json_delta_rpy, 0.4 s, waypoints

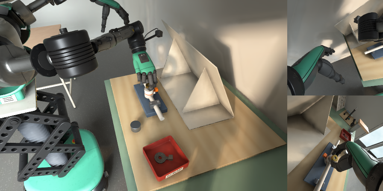R 524 -295 95, -1 -1 -100, -8 -100 1, 21, tips 15 32 123, 24 66 125, 7 69 126, -10 43 56, -22 42 51. L 495 -41 261, 0 0 -100, -100 0 0, 96, tips 15 12 123, 21 -106 124, 4 -106 125, -13 -107 122, -28 -104 102. Camera 268 -786 533, 31 67 -67, 89 -46 -5

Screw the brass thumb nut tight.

{"right": {"position": {"x": -4.5, "y": -0.1, "z": 0.0}, "rotation": {"roll": 0.9, "pitch": 0.3, "yaw": 42.7}, "grip": 0.27, "thumb": {"thumb_x": -0.1, "thumb_y": -3.9, "thumb_z": 0.0}, "index": {"index_x": -0.1, "index_y": 1.9, "index_z": 0.0}, "middle": {"middle_x": 0.0, "middle_y": 1.4, "middle_z": 0.0}, "ring": {"ring_x": -0.1, "ring_y": 0.3, "ring_z": -0.2}, "little": {"little_x": 0.4, "little_y": 0.0, "little_z": 0.0}}, "left": {"position": {"x": -0.1, "y": 0.0, "z": 0.1}}}
